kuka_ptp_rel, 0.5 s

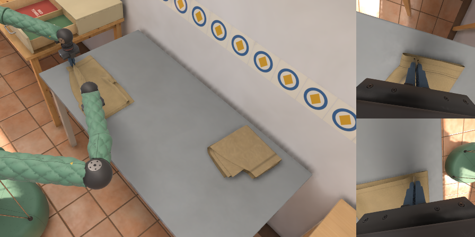R joints 96 51 -101 119 -91 82 -25, 678 -194 39, 2 0 -100, -100 -6 -2, 3. L joints 96 49 -101 104 -90 82 -32, 782 246 40, 3 1 -100, 100 5 3, 5. Torso joints 537. Base. Camera 259 -1196 1389, 45 42 -79, 76 -65 9

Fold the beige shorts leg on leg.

R: PTP_REL {A1 -0.80, A2 2.77, A3 -0.42, A4 6.40, A5 -14.79, A6 -5.06, A7 6.28}
R: GRIP(3.8)
L: PTP_REL {A1 -0.19, A2 2.83, A3 -0.62, A4 7.06, A5 -13.87, A6 -6.22, A7 6.93}
L: GRIP(4.4)
